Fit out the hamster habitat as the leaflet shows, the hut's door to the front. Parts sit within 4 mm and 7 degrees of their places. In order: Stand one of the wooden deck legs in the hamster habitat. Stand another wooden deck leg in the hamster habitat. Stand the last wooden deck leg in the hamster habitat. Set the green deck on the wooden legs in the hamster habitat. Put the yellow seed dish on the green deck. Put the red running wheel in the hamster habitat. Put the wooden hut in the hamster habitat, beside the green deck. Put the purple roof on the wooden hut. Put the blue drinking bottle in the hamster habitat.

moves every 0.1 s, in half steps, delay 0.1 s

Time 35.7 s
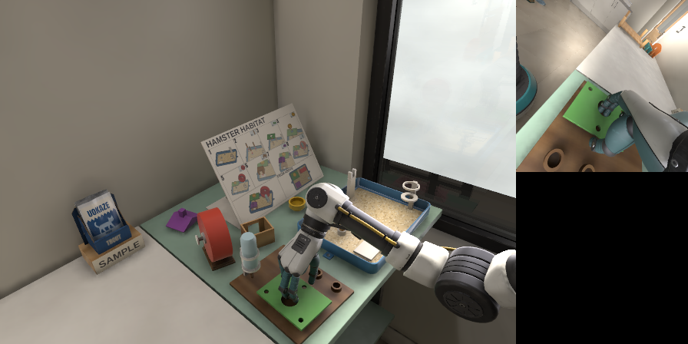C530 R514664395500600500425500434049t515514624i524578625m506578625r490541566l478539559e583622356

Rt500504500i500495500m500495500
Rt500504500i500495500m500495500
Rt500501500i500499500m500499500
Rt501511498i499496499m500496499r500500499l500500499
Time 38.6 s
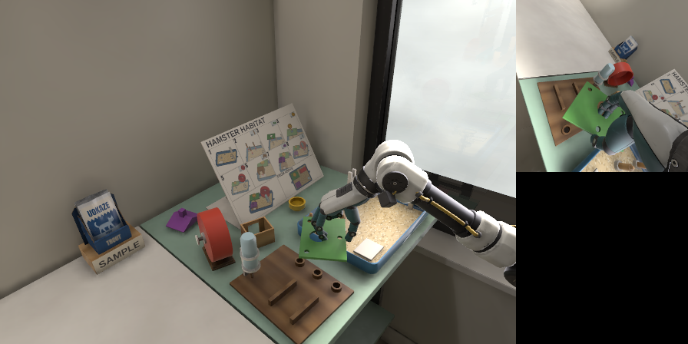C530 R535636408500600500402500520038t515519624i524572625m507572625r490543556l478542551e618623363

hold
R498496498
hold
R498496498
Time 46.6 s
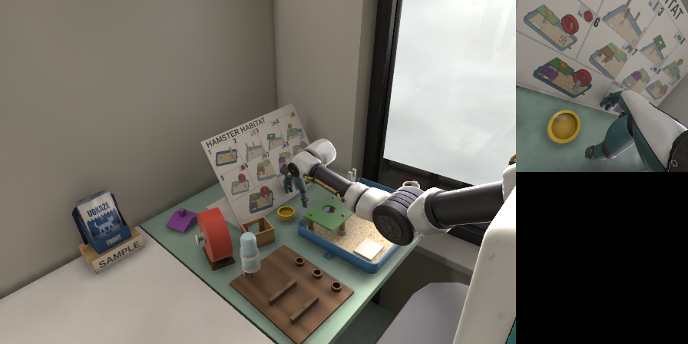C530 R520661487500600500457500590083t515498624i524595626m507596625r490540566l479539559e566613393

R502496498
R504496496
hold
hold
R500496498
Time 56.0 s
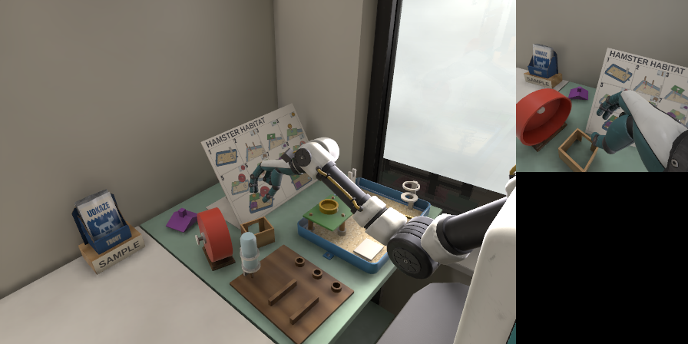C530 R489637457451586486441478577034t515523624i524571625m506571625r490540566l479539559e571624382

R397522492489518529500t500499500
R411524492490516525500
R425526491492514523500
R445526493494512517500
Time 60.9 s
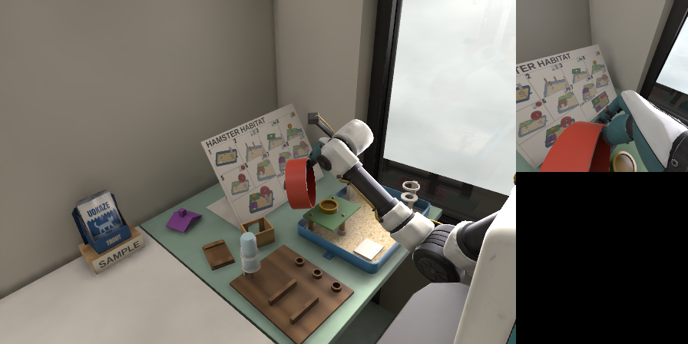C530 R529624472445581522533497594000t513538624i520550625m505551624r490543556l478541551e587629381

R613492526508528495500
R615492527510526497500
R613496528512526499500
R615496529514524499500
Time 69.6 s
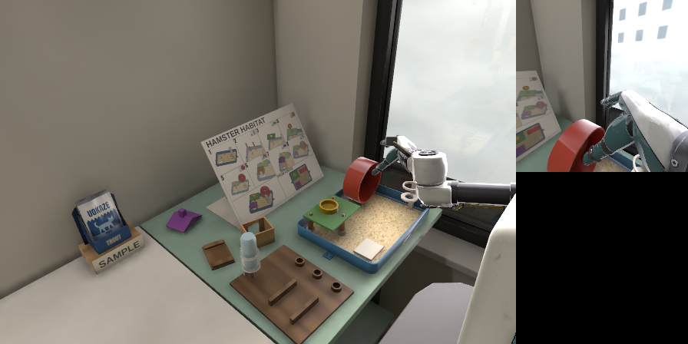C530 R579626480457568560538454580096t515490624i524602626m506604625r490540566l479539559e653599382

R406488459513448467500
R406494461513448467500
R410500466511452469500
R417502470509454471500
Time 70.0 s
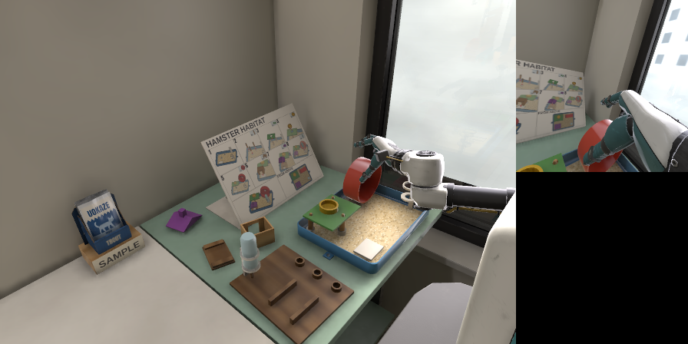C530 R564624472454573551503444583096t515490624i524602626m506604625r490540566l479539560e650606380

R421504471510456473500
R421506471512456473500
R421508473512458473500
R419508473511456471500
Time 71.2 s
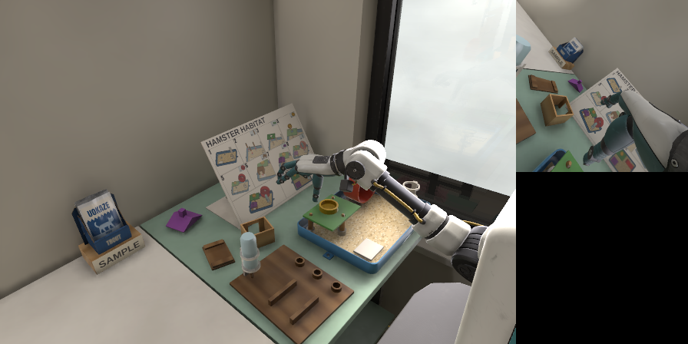C530 R516634455466589529413458527096t515490624i524602626m506604625r490540566l479539560e600631379

R409538472513446467500
R415546476513446467500
R422548479513450469500
R434550482511454471500
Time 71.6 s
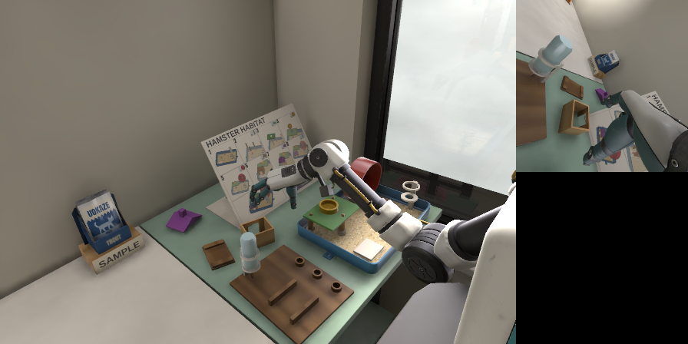C530 R497644450478594526403481487096t515490624i524602626m506604625r490540566l479539560e571625381

R451548487510462475500
R469542493508470481500
R482534498507478487500
R494520499505486491500
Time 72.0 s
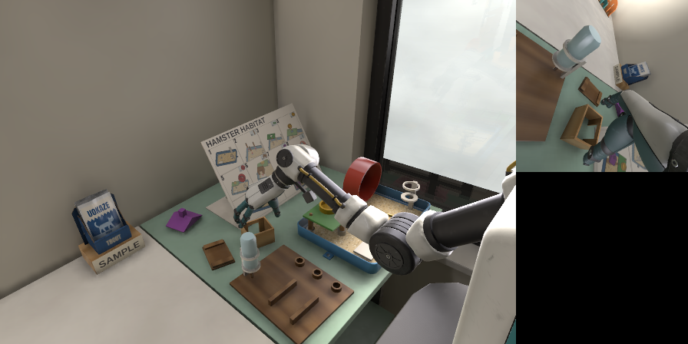C530 R488653448486595528407497463096t515490624i524602626m506604625r490540566l479539560e560619382

hold
R500498496
hold
hold
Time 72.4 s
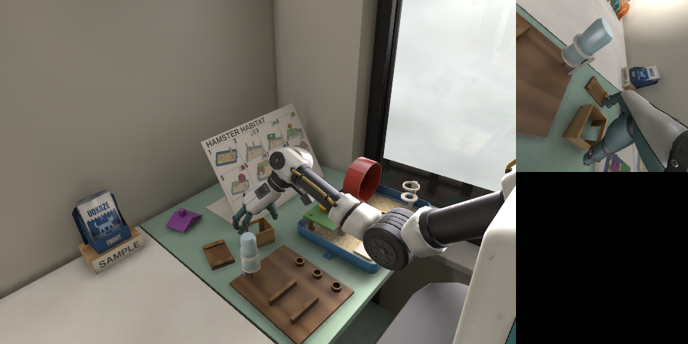C530 R488655448487595529409500459096t515490624i524602626m506604625r490540566l479539560e559618382

R500512502
R500526504
R501530506498500498500
R498518504
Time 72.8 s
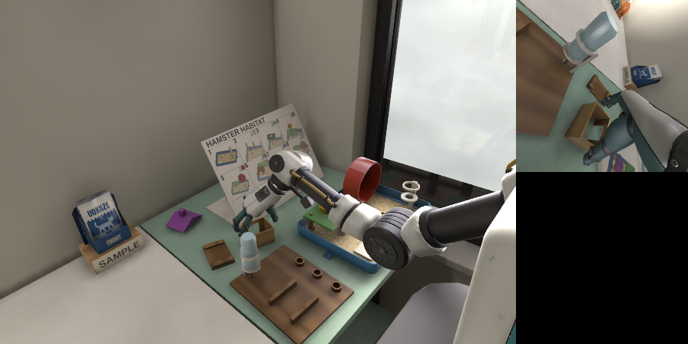C530 R488660449487595528409500459096t515490624i524602626m506604625r490540566l479539560e559618383

R498506500500500500500
hold
R500498496
hold
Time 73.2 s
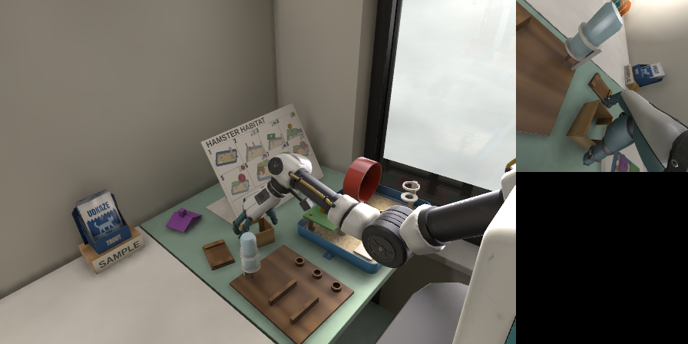C530 R488661449487595528409500459096t515490624i524602626m506604625r490540566l479539560e558617383

hold
Rt500507501i500497500m500495500
Ri500497500
Rt500506500i500499499m500494500
Rt500504500i500502499m500495501
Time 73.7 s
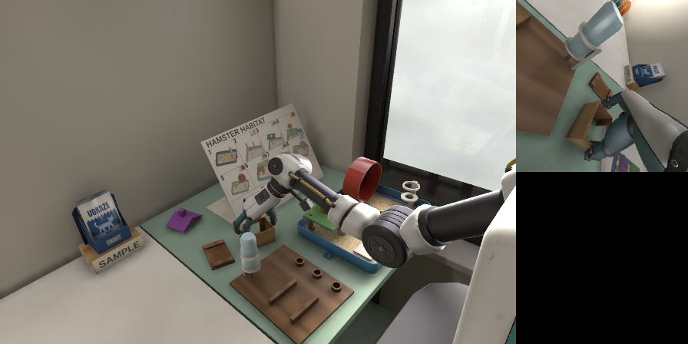C530 R487661450487595528409500459088t515496625i523596627m506600625r490540566l479539560e558617383

Rt500499500i500508498m500495500
Rm500495500
Rm500496500
Rm500495500
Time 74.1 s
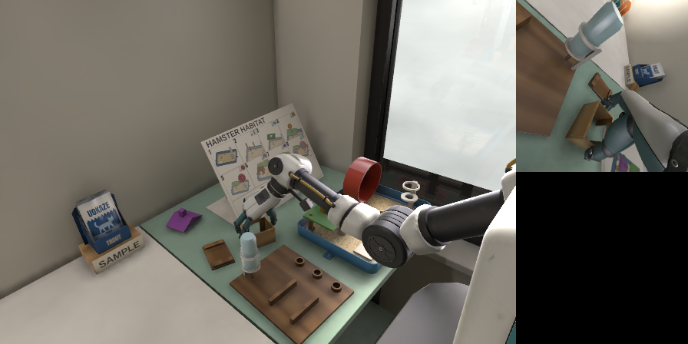C530 R488661449487595528409500459088t515495624i523603625m506593625r490540566l479539560e558617383

Rm500495500
Rm500495500
Rm500495500
Rt500502500i501500500m500499500
Rt500509502i500497501m500498500r500500499l500501499
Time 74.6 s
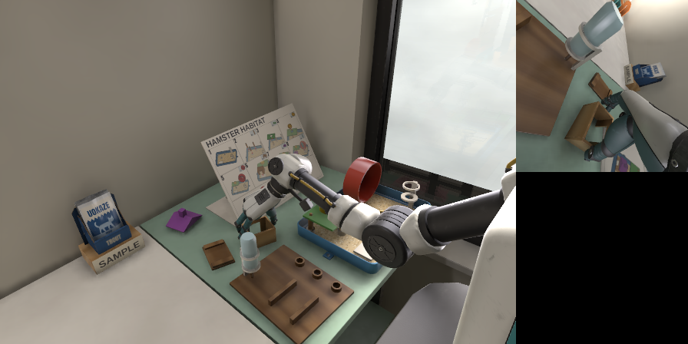C530 R488661449487595528409500459087t515494624i523603625m506588626r490540566l479539560e558617383

Rt500515502i500494502m500495499r500500497l500500497
Rt500515502i500494502m500493499l501500497
R500496498t500512501i500496501m500491499r500500497l501500497
Rt499510501m500490499r500500497l501501497
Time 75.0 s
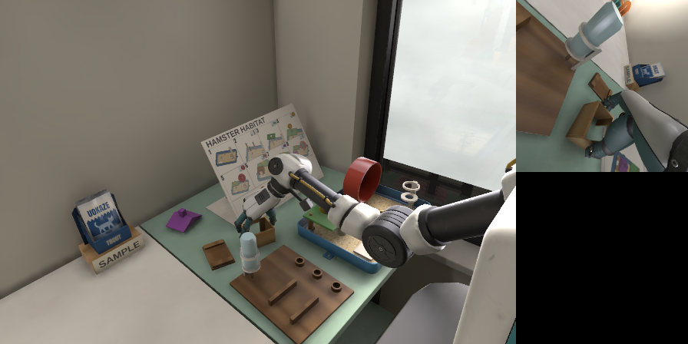C530 R488661450487595528409500459079t516500625i524597627m506591625r490540563l479539557e558617383

Rm500489499r500500497
Rt499511501r500500497l500500498
Rr500500497l500500498
hold
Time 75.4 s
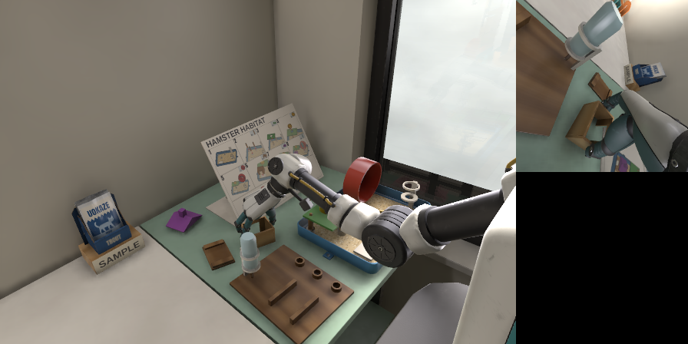C530 R487661450487595528409500459079t515499625i523596627m506590625r490540560l479540554e558617383

hold
Rr500501498l500501499
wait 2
R502480496500504500500r499502499l500501499
R502462498500510500500
R510442497500524500500
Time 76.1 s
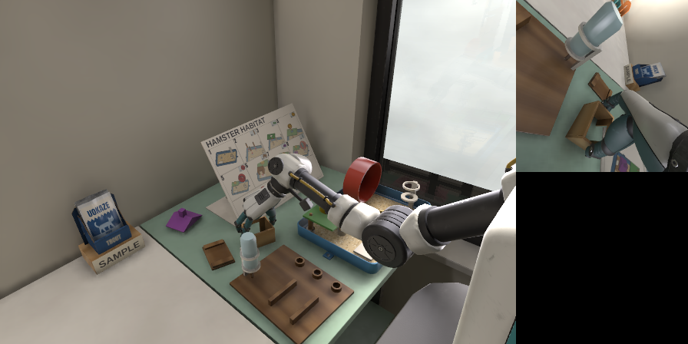C530 R488659450488595528408500460079t515499625i523596627m506590625r490542556l478541551e559618383

R520432496500538500500
R540426496500550500500
R558426497500560500500
R572434497500562500500
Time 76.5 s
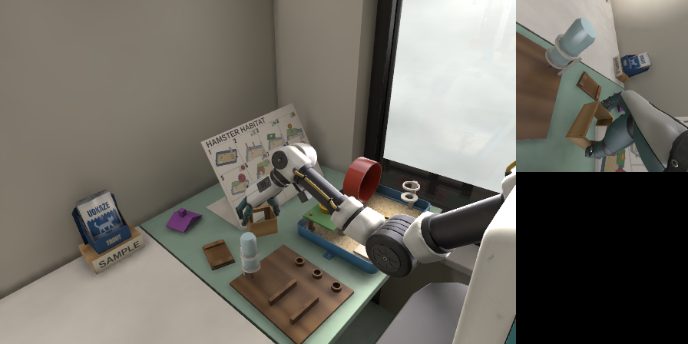C530 R491649450494595530402500480079t515499625i523596627m506590625r490542556l478542551e560621379

R580442499500564500500
R584450500500564500500
R588456500500564498500
R592462499500564498500
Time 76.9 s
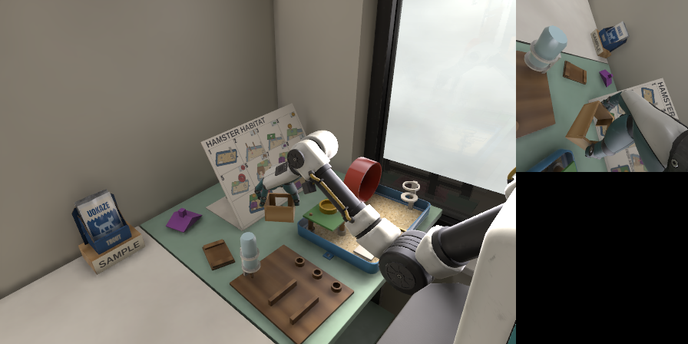C530 R509637450507595529404499527079t515499625i523596627m506590625r490542556l478542551e567628373

R595466501500564498500
R595472501500564498500
R595474501500564498500
R597478501500564498500
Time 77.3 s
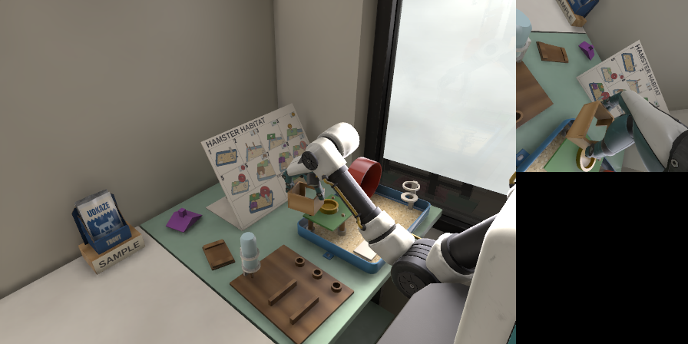C530 R527631450519595523423500564079t515499625i523596627m506590625r490542556l478542551e572631372

R599482503500564498500
R599488503500566498500
R597492503500564498500
R593500501500560498500
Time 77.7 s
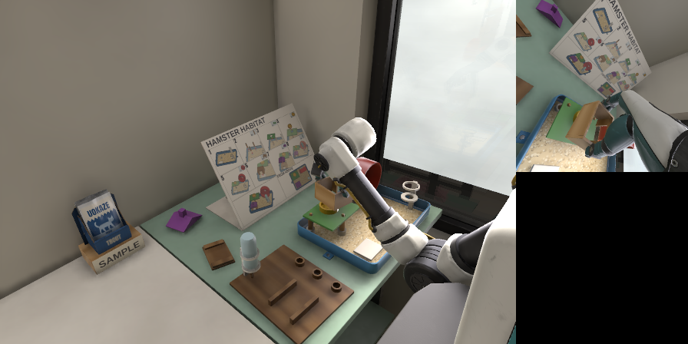C530 R546629451527595514456500590079t515499625i523596627m506590625r490542556l478542551e580632374

R584506500500554498500
R566518500500548498500
R546526500500538498500
R524520500500524498500
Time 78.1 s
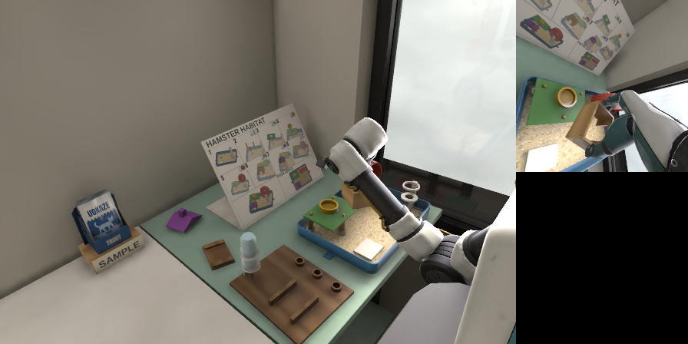C530 R561631451530595503489500599079t515499625i523596627m506590625r490542556l478542551e588632375

hold
hold
hold
hold
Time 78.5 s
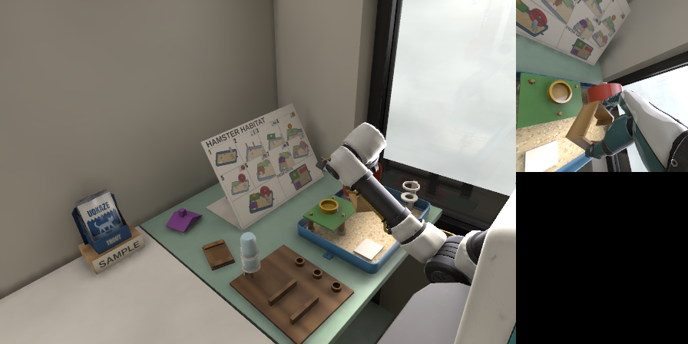C530 R563633451531595501497500600079t515499625i523596627m506590625r490542556l478542551e588632375

B498503500
B494510500
B488521500
B481531501
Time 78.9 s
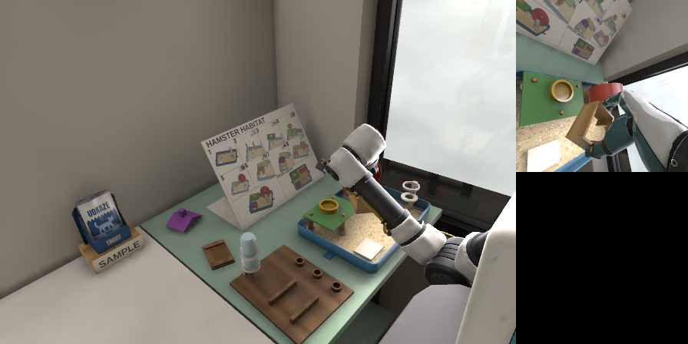C530 R562634449531595501497501600079t515499625i523596627m506590625r490542556l478542551e588632373

B476539501
B473544501
B472546501
B473545501
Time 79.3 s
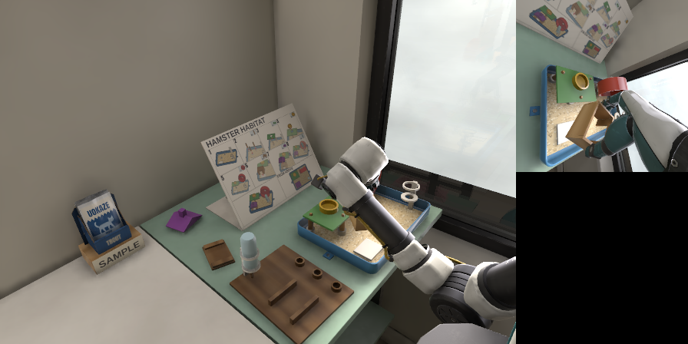C530 R556633426531595501496500600079t515499625i523596627m506590625r490542556l478542551e582633350

B477539501
B481532500
B486522500
B493511500
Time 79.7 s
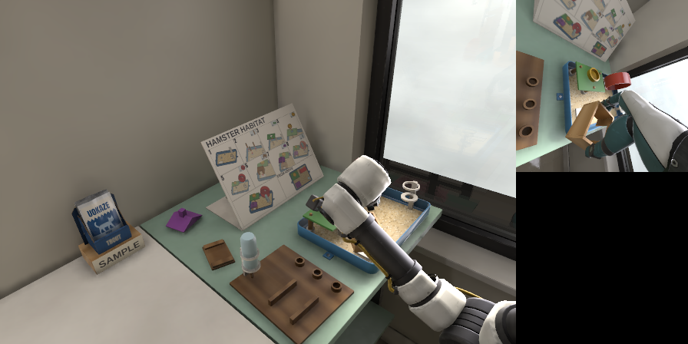C530 R552633410531595502496500600079t515499625i523596627m506590625r490542556l478542551e578632336

Rt499510501r500501500
hold
hold
hold
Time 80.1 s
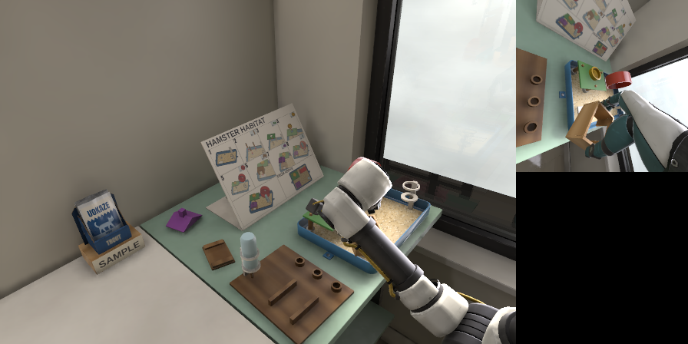C530 R552634411531595501496500600079t515499625i523596627m506590625r490543556l478542551e578632335

hold
hold
hold
hold
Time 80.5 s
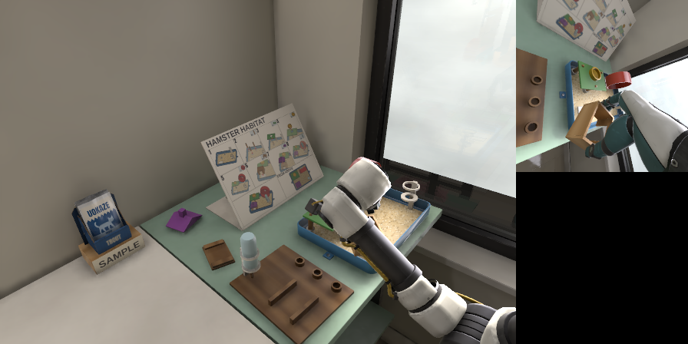C530 R552633410531595501496500600079t515499625i523596627m506590625r490543556l478542551e578632334

R507498509500508500500
R512498521500518500500
R519504534500530500500
R524514542500536500500
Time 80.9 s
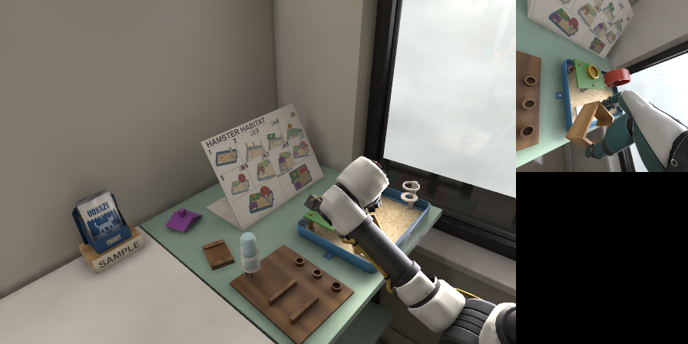C530 R553633413531595499503500600079t515499625i523596627m506590625r490543556l478542551e578632336

R526522544502538500500
R526526544502538500500
R524528542502538500500
R522532540500540500500
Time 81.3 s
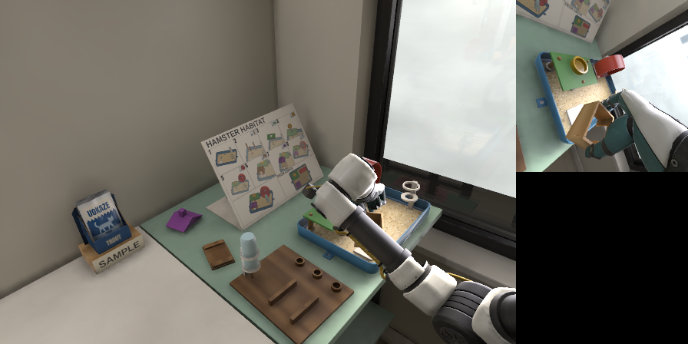C530 R558638421530595491528500596079t515499625i523596627m506590625r490543556l478542551e577628342

R521536536500540500500
R519538534502540500500
R517540529502536500500
R514542523502534500500
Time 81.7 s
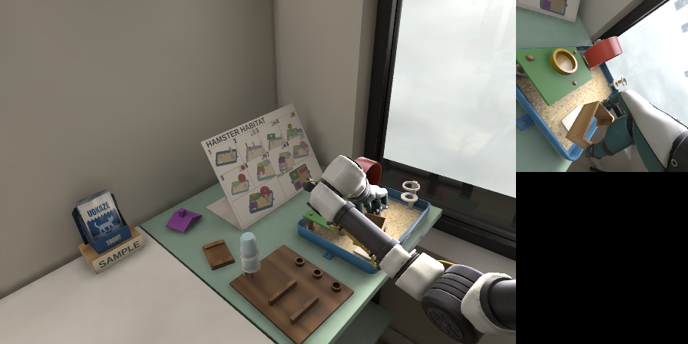C530 R562647429526595483554500584079t515499625i523596627m506590625r490543556l478542551e573623349

R511538515500530500500
R507532509500526500500
R502524504500520500500
R500516500502514500500
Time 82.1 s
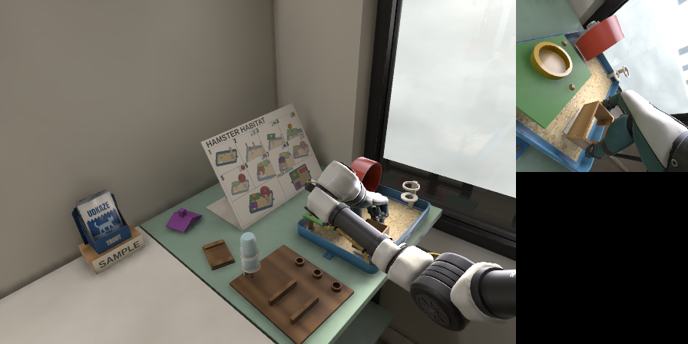C530 R564654432523595479567500574079t515499625i523596627m506590625r490543556l478542551e571620351

R502508498
hold
hold
hold
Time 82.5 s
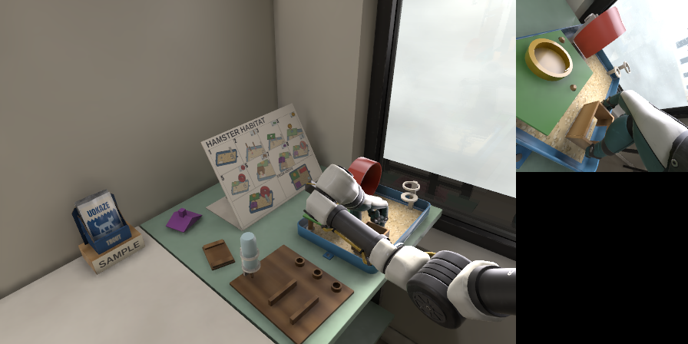C530 R564656432522595478571500571079t515499625i523596627m506590625r490543556l478542551e569619352

R500498500500500502500
R500500502
R500506500
R500508498
R500510496
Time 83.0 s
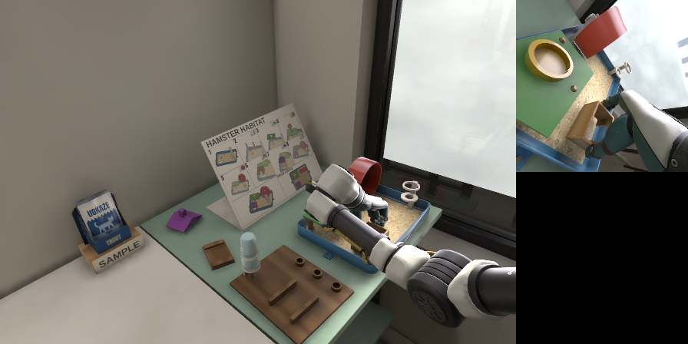C530 R564657432521595478571500571079t515499625i523596627m506590625r490543556l478542551e569619352

R500510498
R500508498
R500504498
R500500496502500502500
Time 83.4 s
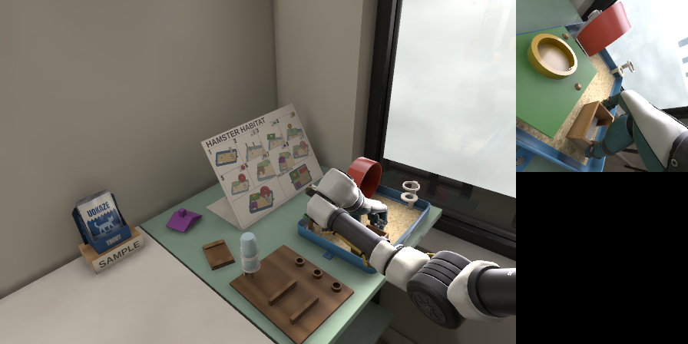C530 R564659432521595478571500571079t515499625i523596627m506590625r490543556l478542551e569619352

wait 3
R500498498t500505501m500495500
R500496498t501500500m500500501
R500494498t500498500i500502499m500502500
R500492498t500497500m500504500
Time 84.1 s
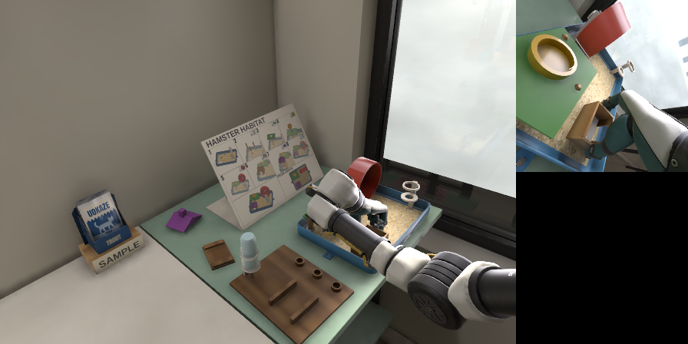C530 R564659432521596479571500571082t515497625i523596627m506591626r490543556l478542551e569620351

R498480500t500494499i500505499m500512499r500499502l500499501
R494464505t501494499i500509498m500513500r500500504l501497503
R491440507i501510497r500499504l500498505
R491426507m501503500r500497504l500499503
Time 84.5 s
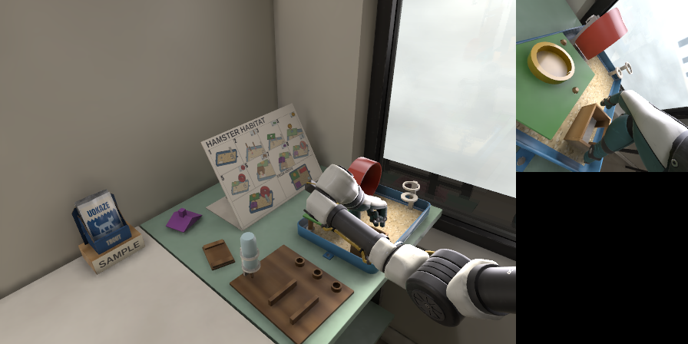C530 R563654434521596479571500571096t515490624i523603625m506604626r490542560l479539554e568618353

R496424500i500501500r500497504l500500502
R504432496r500499505l500501503
R505456491
hold
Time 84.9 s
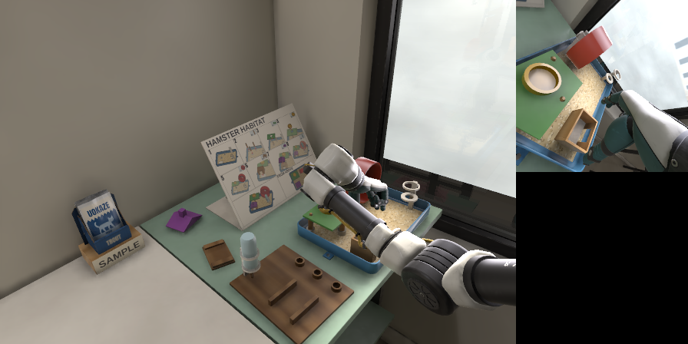C530 R563643434521596479571500571096t515489624i524604625m507604626r490540564l478540557e568616355

R500494496l501500501
hold
hold
Rl500499501 B500499502
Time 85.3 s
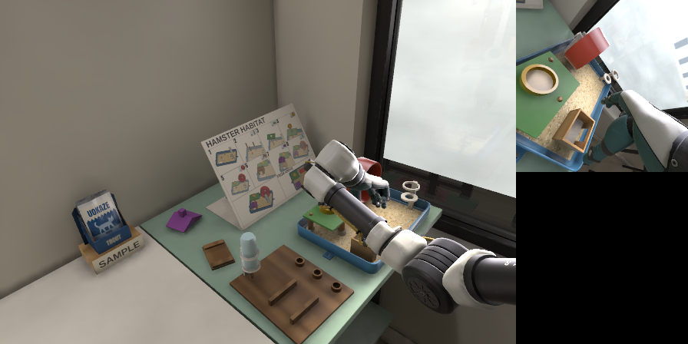C530 R563642434521596479571500571096t515489624i524604625m507604626r490540566l479540559e568615355

B501497508
B502494518
B503490529
B503487538
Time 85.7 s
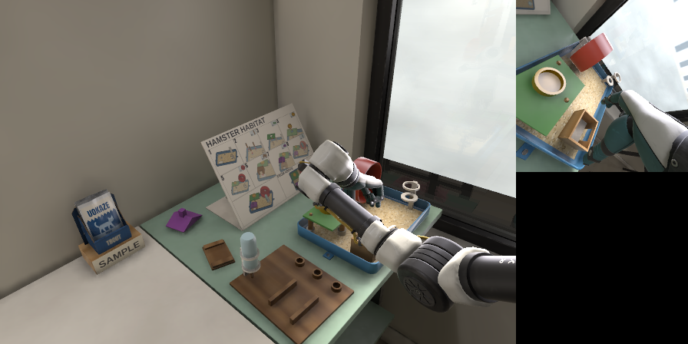C530 R556642436522596480567500574096t515489624i524604625m507604626r490540566l478539559e565615358

B504484546
B505481554
B507479563
B507477569
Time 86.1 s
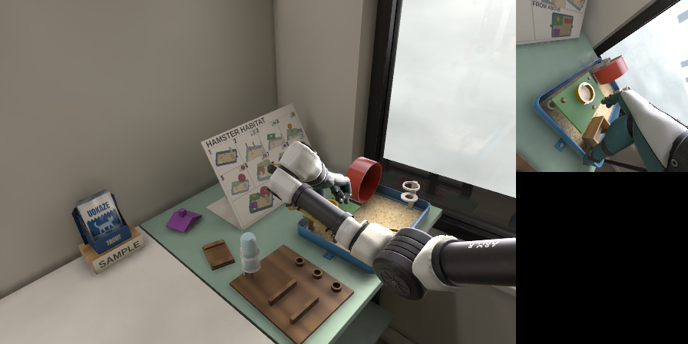C530 R534642441524596484556500583096t515489624i524604625m507604626r490540566l478539559e554615365

B508475575
B508473578
B509472582
B509472584
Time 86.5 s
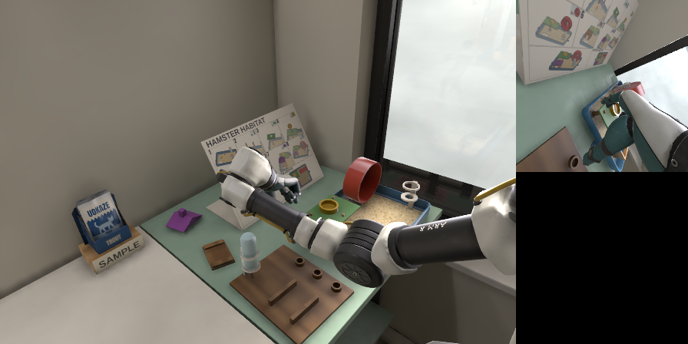C530 R504642442527596488538500592096t515489624i524604625m507604626r490540566l478539559e541615371

B509471586
B509472584
B509472583
B509473581
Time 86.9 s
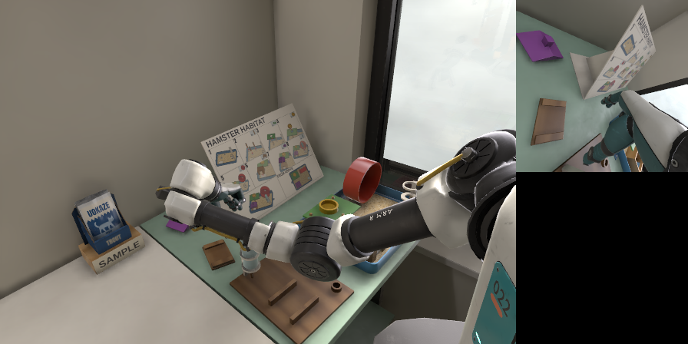C530 R463642433529596496512500599096t515489624i524604625m507604626r490540566l478539559e515615375

B508474576
B508475572
B507478565
B506480558
